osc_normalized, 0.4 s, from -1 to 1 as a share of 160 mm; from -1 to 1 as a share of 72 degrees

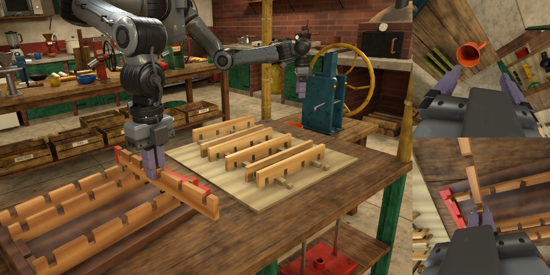R 193 -769 114, 0 0 -100, -62 -78 0, 11. L 607 117 68, 0 0 -100, 0 -100 0, 94. Base. Camera 423 -1372 435, -17 92 -36, 99 16 -6

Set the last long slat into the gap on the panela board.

[-0.185, -0.115, -0.005, 0.001, 0.000, -0.467, 0.99, 0.000, 0.000, 0.000, 0.000, 0.000, 0.000, -1.00, 0.000, 0.000, 0.000]
